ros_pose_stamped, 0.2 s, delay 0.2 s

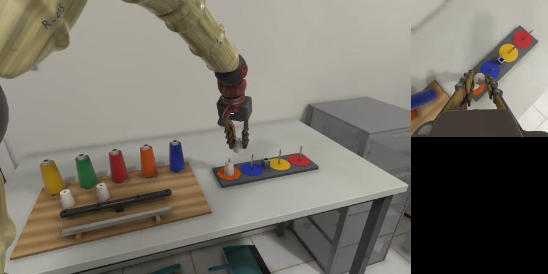R 526 -505 132, 29 -24 -92, -67 -74 -2, 29. Camera -155 -194 506, 87 -25 -43, -29 -96 -2
pose: {position: {x: 0.5260, y: -0.5051, z: 0.1317}, orientation: {x: 0.916, y: -0.352, z: 0.184, w: 0.062}}
gripper: {position: 0.0288}

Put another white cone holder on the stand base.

pose: {position: {x: 0.5230, y: -0.6084, z: 0.1414}, orientation: {x: 0.889, y: -0.414, z: 0.183, w: 0.075}}
gripper: {position: 0.0230}
